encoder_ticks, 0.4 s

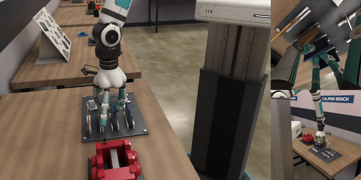R joints 23 55 99 0 27 -161, 547 -203 68, 0 0 -100, -74 67 1, 17, tips 0 -16 147, 113 -37 129, 10 13 146, -10 13 146, -113 -37 129. Torso joints 913. Base. Camera 1065 306 499, -70 -55 -45, -61 79 -1
2308,2670,3171,2052,2353,215,17,0,-16,147,113,-37,129,10,13,146,-10,13,146,-113,-37,129,913,0,0,2048

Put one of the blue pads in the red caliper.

2308,2670,3171,2052,2353,215,3,0,-8,147,113,-37,129,5,8,147,-5,8,147,-113,-37,129,913,0,0,2048
